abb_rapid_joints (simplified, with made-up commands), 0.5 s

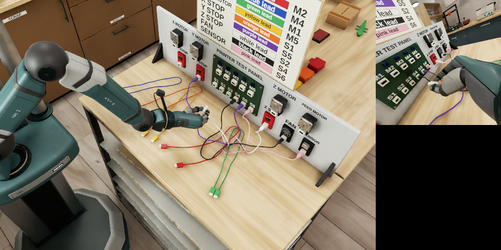R joints -62 37 115 -43 76, 335 597 99, -18 90 -40, 98 20 -1, 2, tips 16 34 124, 16 56 126, 6 45 65. Torso joints 610. Base. Camera 864 22 1009, -45 42 -78, 69 72 -1
MoveAbsJ [-62.1,36.5,115.0,-42.6,75.7], v10, fine, tool0;
g_MoveTo 2.0;
Set_thumb [15.6,33.5,124.5];
Set_index [16.2,56.2,125.8];
Set_middle [6.1,44.8,65.2];
Set_torso [610.5];
Set_base [0.0,0.0,0.0];

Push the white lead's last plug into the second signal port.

MoveAbsJ [-52.4,43.8,99.7,-34.9,75.7], v300, fine, tool0;
g_MoveTo 0.0;
Set_thumb [17.0,44.5,121.5];
Set_index [17.1,46.5,122.5];
Set_middle [6.1,44.8,63.8];
Set_base [-0.1,0.0,0.0];
